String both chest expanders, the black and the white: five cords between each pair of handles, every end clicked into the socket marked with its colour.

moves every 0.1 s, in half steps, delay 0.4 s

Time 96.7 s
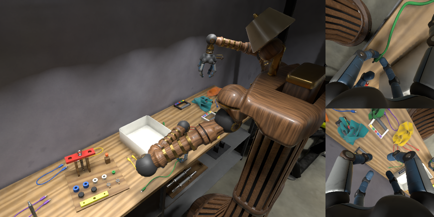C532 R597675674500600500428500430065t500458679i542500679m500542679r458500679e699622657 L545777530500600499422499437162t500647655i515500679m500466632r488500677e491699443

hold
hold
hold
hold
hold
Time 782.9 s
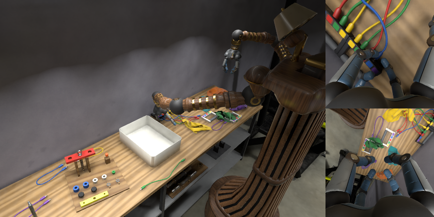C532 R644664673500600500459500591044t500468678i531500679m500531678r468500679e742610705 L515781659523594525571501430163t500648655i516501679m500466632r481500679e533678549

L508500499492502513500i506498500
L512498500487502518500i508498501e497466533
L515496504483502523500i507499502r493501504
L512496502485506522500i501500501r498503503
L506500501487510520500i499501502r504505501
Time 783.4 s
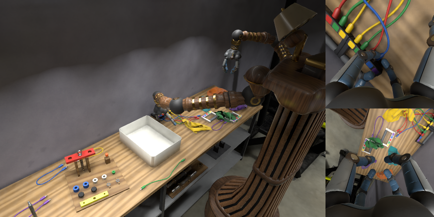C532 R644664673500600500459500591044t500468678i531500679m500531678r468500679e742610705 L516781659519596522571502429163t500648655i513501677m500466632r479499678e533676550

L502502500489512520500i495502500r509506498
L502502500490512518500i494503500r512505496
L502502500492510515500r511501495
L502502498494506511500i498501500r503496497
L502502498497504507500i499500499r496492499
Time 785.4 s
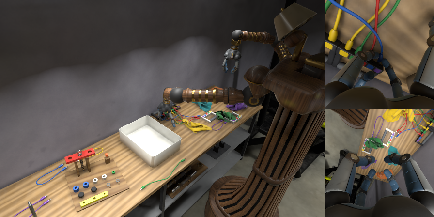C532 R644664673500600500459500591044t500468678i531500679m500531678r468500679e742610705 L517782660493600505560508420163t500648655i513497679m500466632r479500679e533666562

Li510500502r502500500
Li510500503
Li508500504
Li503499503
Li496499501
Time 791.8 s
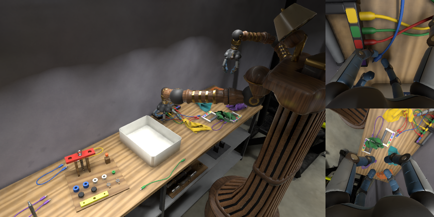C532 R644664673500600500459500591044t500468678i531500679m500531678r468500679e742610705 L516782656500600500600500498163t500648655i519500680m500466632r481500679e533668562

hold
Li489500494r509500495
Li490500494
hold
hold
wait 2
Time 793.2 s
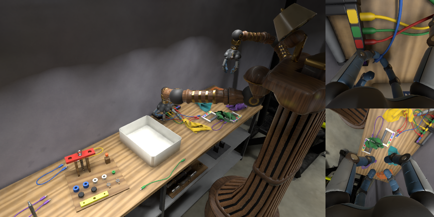C532 R644664674500600500459500591044t500468678i531500679m500531678r468500679e742610705 L516780656500600501600500496163t500648655i514500677m500466632r485500678e533667561

L508498499510532499500
L508498499510532499500
L506498497510532497500
L508498499510532497500e501512492
L508498499510532499500e501510492
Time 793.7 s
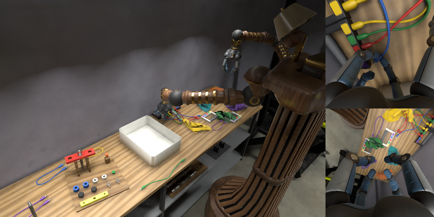C532 R644664673500600500459500591044t500468678i531500679m500531678r468500679e742610705 L518779656503600509595500468163t500648655i514500677m500466632r485500678e531667555

L508498499510532499500e501514494
L508500499510530497500e503516495
L506498499508526497500
L504498497506520499500
L504498497504510499500
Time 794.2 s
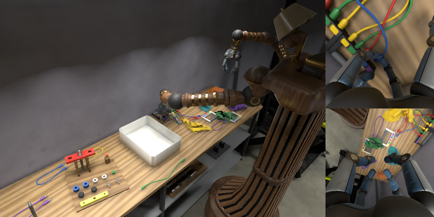C532 R644664673500600500459500591044t500468678i531500679m500531678r468500679e742610705 L520779656509598516580502440163t500648655i514500677m500466632r485500678e530669550

hold
hold
hold
hold
hold
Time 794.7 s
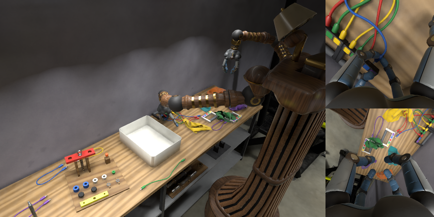C532 R644664673500600500459500591044t500468678i531500679m500531678r468500679e742610705 L521779656514597520567505426163t500648655i514500677m500466632r485500678e531672547

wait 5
L503500504499498496500
L503502508499494494500
L500504512501490492500
L498504512501488490500
L495502509
L497500507
hold
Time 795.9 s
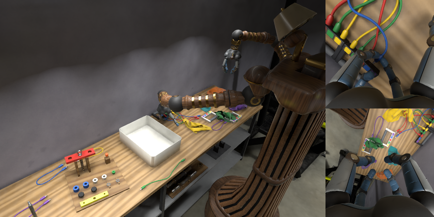C532 R644664673500600500459500591044t500468678i531500679m500531678r468500679e742610705 L521780658517597520570502428163t500648655i514500677m500466632r485500678e531673548

hold
hold
hold
hold
hold
hold
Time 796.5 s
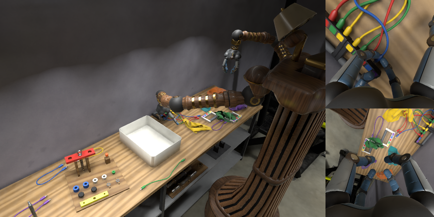C532 R644664673500600500459500591044t500468678i531500679m500531678r468500679e742610705 L520781660520596520573500432163t500648655i514500677m500466632r485500678e532676551

L500496500
L500496502500502500500
L501498504
L501498504
L498498502
L496498501
hold
L502498500
hold
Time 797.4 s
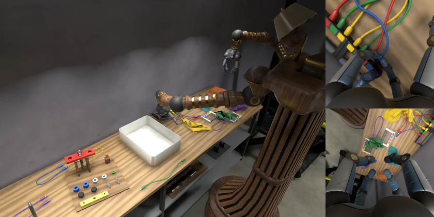C532 R644664673500600500459500591044t500468678i531500679m500531678r468500679e742610705 L520781661520596520572500431163t500648655i514500677m500466632r485500678e533676552

hold
hold
hold
hold
L500496500500504500500
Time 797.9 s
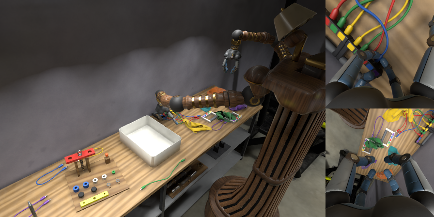C532 R644664673500600500459500591044t500468678i531500679m500531678r468500679e742610705 L519781661520596520572500431163t500648655i513500677m500466632r485500678e533676553

L496496501500506500500
L496498501
L498498502
L497498505
L497498505
hold
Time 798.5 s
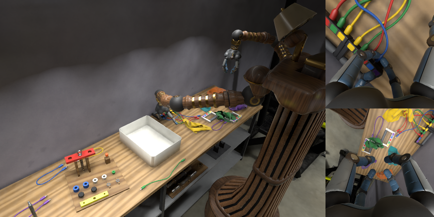C532 R644664673500600500459500591044t500468678i531500679m500531678r468500679e742610705 L518781661521596520570499429163t500648655i513501677m500466632r485501678e533676554

Li495499497r506499497
Li496499498
Li497499498r505499497
Lr504498498
Li497499499
Lr503498499
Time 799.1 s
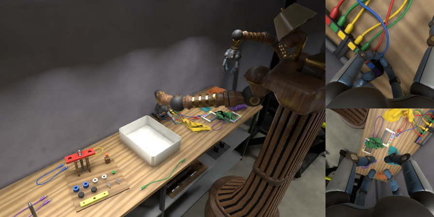C532 R644664673500600500459500591044t500468678i531500679m500531678r468500679e742610705 L517781662520596520570499429163t500648655i510501675m500466632r488502676e534676555

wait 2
L502500502497500508500
L505500503492500515500
L505500503488500518500e501474536
L505500503488500516500
L503500504494502511500r504498498
Li498498499
hold
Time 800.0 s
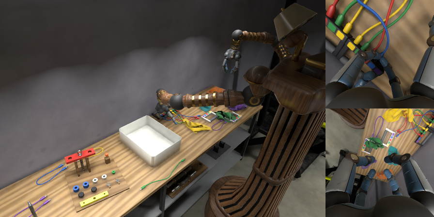C532 R644664673500600500459500591044t500468678i531500679m500531678r468500679e742610705 L517781662514598516571502429163t500648655i510502675m500466632r488501676e533674556

hold
Li509500501r492500501
Li508500501
Li508500501r492500501
Li509500502r495500500
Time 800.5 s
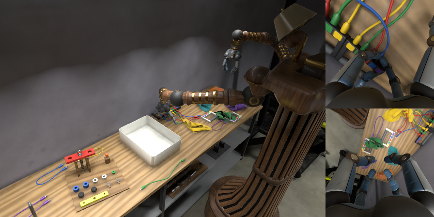C532 R644664673500600500459500591044t500468678i531500679m500531678r468500679e742610705 L517780663508599512570503428163t500648655i510502675m500466632r489502676e533670560

Li511500504r500500499
Li512500505r502500499
Li508499505
Li502499503r502500500
Li495498501
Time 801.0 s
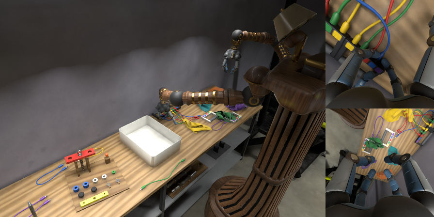C532 R644664673500600500459500591044t500468678i531500679m500531678r468500679e742610705 L517781663507599512570503428163t500648655i517503675m500466632r481501677e533670560

Li492498499
Li490498498
Li490499496
Li493500495
Li501501498
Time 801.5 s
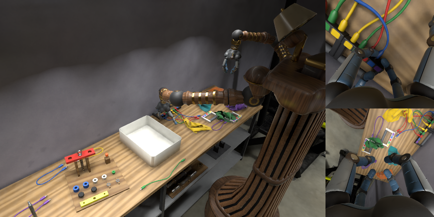C532 R644664673500600500459500591044t500468678i531500679m500531678r468500679e742610705 L517781663508599512570503428163t500648655i519502678m500466632r483501676e533670560

L502498498i508502501
Li508503501
Li506500503r501500501
Li501498503r501499501
Li494495500
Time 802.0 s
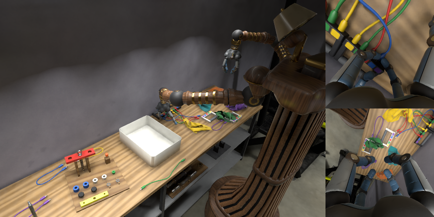C532 R644664673500600500459500591044t500468678i531500679m500531678r468500679e742610705 L517781663507599512570503428163t500648655i513502675m500466632r483501676e533670560

Li492494499
Li492494499
Li496497500
Li501500501
Li505503501r501501500
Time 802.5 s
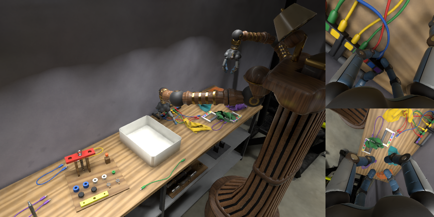C532 R644664673500600500459500591044t500468678i531500679m500531678r468500679e742610705 L517781663507599512570503428163t500648655i515501677m500466632r484501677e533670560

Li509505501r502501500
Li508507500r501500500
Li507505500
Li505502501
Li502497502
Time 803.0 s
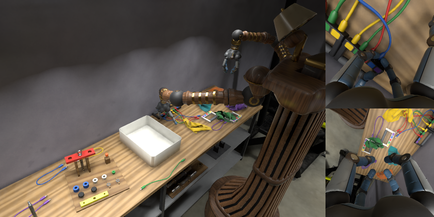C532 R644664673500600500459500591044t500468678i531500679m500531678r468500679e742610705 L517781663507599512570503428163t500648655i514500678m500466632r484501677e533670560

Li496492501
Li492489499
Li492488499
L505498495i496498500
L511496490502500500500i501505501
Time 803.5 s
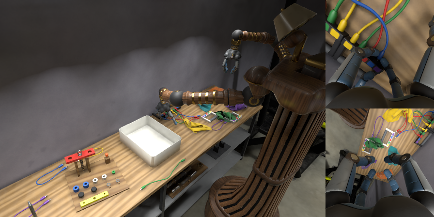C532 R644664673500600500459500591044t500468678i531500679m500531678r468500679e742610705 L517781663507599512570503428163t500648655i520505678m500466632r485501677e533670560

L514494488504502499500i503507501
L516494485504502499500i503505500
L515498490501504504500i501502500r500500501
L509504495496508511500
L504504497490508516500i500500501r500499501
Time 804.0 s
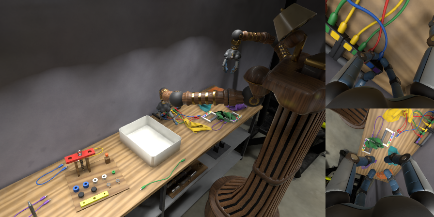C532 R644664673500600500459500591044t500468678i531500679m500531678r468500679e742610705 L519781662508599513570504428163t500648655i513498678m500466632r485501677e533670558

L504504499490508518500e508484537
L502502502494506513500i499499501
L500500502495502507500r501499500
L498500502i498499499r502499500
L496500503498500502500i498498499r503500500
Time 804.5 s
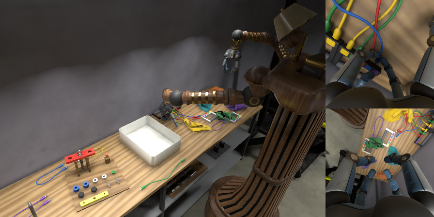C532 R644664673500600500459500591044t500468678i531500679m500531678r468500679e742610705 L521782660498600509564508423163t500648655i516501679m500466632r484500679e532667559

Li498498498r504499500
hold
Li497497498r503498499
Li496498497r502497498
Li495499497r500496498
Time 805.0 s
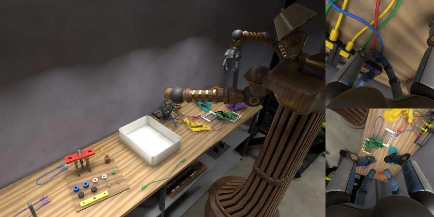C532 R644664673500600500459500591044t500468678i531500679m500531678r468500679e742610705 L520782661495600506563508423163t500648655i515500679m500466632r485501679e533666562

Lr497495499
Li494501498r497495499
hold
hold
Li503500502r505504500
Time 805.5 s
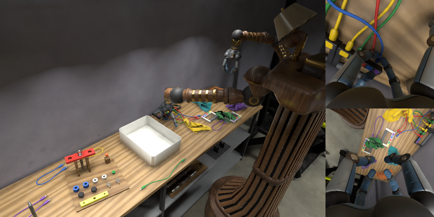C532 R644664673500600500459500591044t500468678i531500679m500531678r468500679e742610705 L520782661495600506563508423163t500648655i515499678m500466632r485500679e533666562

Li505499503r508507499
L502500500500498498500i507498503r508508499
L502500500497494494500r509507498
L502500500495488491500i504497501r507502498
L502500502492484489500i502498500r505496498
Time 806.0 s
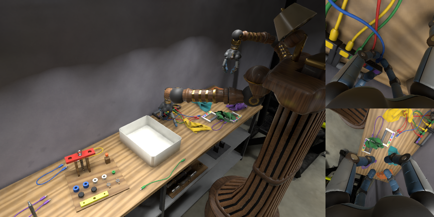C532 R644664673500600500459500591044t500468678i531500679m500531678r468500679e742610705 L520782661495600506563508423163t500648655i514501679m500466632r482499679e533666562

L502500502492482489500i499498499r499489499
L502500502492482489500i496497498r492487501
L500500502493484491500i494496498r492487500
L502502502495490493500i493496498r492492500
L502504500497494496500r495499500
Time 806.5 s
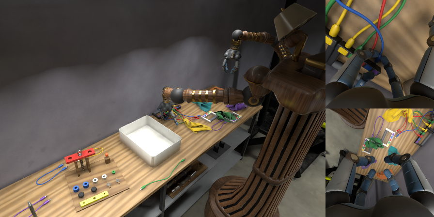C532 R644664673500600500459500591044t500468678i531500679m500531678r468500679e742610705 L520782661502600501570500429163t500648655i517501679m500466632r489504679e534668565

Li497499500r499508501
Li501501501r503513501
Li504502501r508513499
Li507503501r508513499
Li508503501r508510498
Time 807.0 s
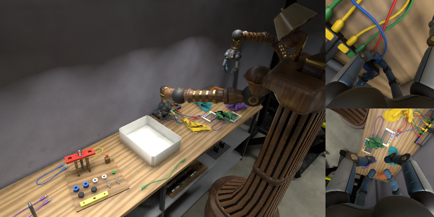C532 R644664673500600500459500591044t500468678i531500679m500531678r468500679e742610705 L520782661508600497577492437163t500648655i511498678m500466632r481492678e537670569

Li507501501r507504499
Li505499501r504493499
Li501496502r500487499
Li495495500r494487501
Li492494499r492487501
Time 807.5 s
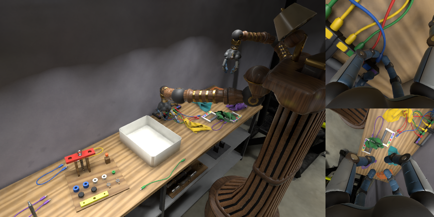C532 R644664673500600500459500591044t500468678i531500679m500531678r468500679e742610706 L519782661508600497577492437163t500648655i517502678m500466632r488510678e537670569

Li492493499r492489500
Li492494498r492492500
Li494498498r495498501
L499502496i498502498r500509502
L497498492500506500500i503506499r508513500
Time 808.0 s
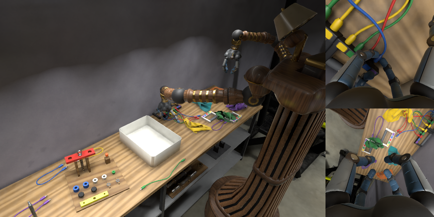C532 R644664673500600500459500591044t500468678i531500679m500531678r468500679e742610705 L520782661508600497577492437163t500648655i515498679m500466632r485496678e537670569

L496498488500512500500i508509501e501496506
L496498486500516500500i508509500r508513499
L496498488500516500500i507506500r508510498
L499498492i502500500r505503499
L501498496500502500500i496492500r501493499
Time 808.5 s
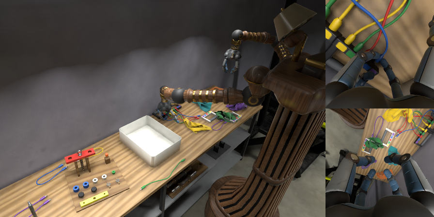C532 R644664673500600500459500591044t500468678i531500679m500531678r468500679e742610705 L519782661508600497575492434163t500648655i514500679m500466632r484500679e536670569

Li492487499r495487500
Li492487499r492487501
Li492489499r492487500
Li497496498r492493500
Li505506500r492500500
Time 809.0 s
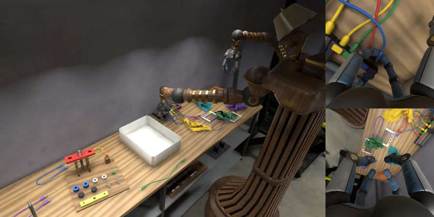C532 R644664673500600500459500591044t500468678i531500679m500531678r468500679e742610705 L518782659508600496569492428163t500648655i520502680m500466632r490505678e536669567

Li508513501r492509500
Li508511501r498509500
Li503504500r502512499
Li500499500r504504500
Li499498500r504499500
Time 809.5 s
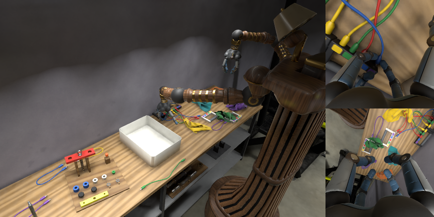C532 R644664673500600500459500591044t500468678i531500679m500531678r468500679e742610705 L518782659508600496569492428163t500648655i516495678m500466632r478493678e536669568

Lr502495501
hold
hold
L502498498500494500500r501499501
L502498500500486500500r501499501
